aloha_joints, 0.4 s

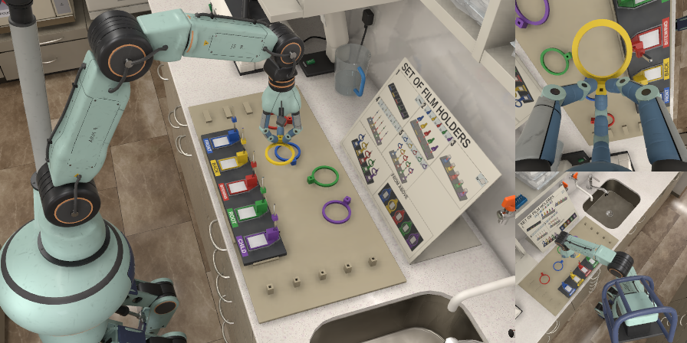R joints -7 13 89 -5 69 -122, 471 42 161, -2 -7 -100, -66 75 -4, 11, tips 0 -14 146, 12 8 146, -11 6 146. Torso joints 225. Base. Camera 145 -868 1086, 19 65 -74, 96 -29 -1
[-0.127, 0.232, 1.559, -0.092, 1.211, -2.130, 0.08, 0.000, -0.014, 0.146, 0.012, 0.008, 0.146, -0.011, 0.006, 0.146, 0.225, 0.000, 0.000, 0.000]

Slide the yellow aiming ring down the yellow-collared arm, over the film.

[-0.210, 0.227, 1.508, -0.058, 1.313, -1.491, 0.00, 0.000, -0.004, 0.141, 0.001, -0.001, 0.139, 0.001, -0.001, 0.140, 0.225, 0.000, 0.000, 0.000]
